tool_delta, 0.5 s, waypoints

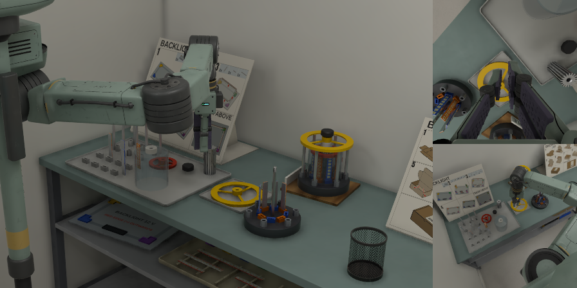R -21 681 1696, 1 100 -1, -14 1 99, 9. Camera 827, 1 37 93, 100 -2 0

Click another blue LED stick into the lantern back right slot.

R635648499499500567504
